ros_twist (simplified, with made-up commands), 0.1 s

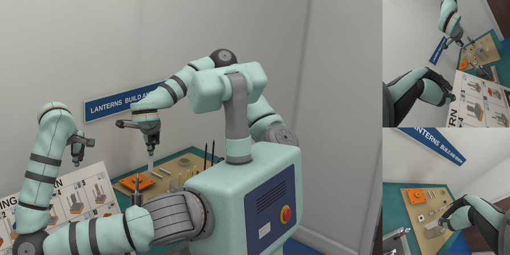R 454 -115 233, 3 -4 -100, 37 -93 4, 0, tips 13 35 104, 14 46 105, 5 37 55. L 426 200 324, 10 -14 -99, -58 80 -17, 9, tips 13 -29 105, 18 -50 105, 4 -50 106. Base. Camera -573 1013 957, 57 -73 -39, -78 -63 5

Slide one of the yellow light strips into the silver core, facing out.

right_twist: {linear: {x: -0.014, y: 0.126, z: 0.009}, angular: {x: -0.03, y: 0.01, z: 1.45}}
right_gripper: {position: 0.000}
right_thumb: {thumb_x: 0.000, thumb_y: 0.000, thumb_z: 0.000}
right_index: {index_x: 0.000, index_y: 0.000, index_z: 0.000}
right_middle: {middle_x: 0.000, middle_y: 0.000, middle_z: 0.000}
left_twist: {linear: {x: 0.000, y: 0.000, z: 0.000}, angular: {x: 0.00, y: 0.00, z: 0.00}}
left_gripper: {position: 0.008}
left_thumb: {thumb_x: 0.000, thumb_y: 0.000, thumb_z: 0.000}
left_index: {index_x: 0.000, index_y: 0.000, index_z: 0.000}
left_middle: {middle_x: 0.000, middle_y: 0.000, middle_z: 0.000}
cmd_vel: {linear: {x: 0.000, y: 0.000}, angular: {z: 0.00}}
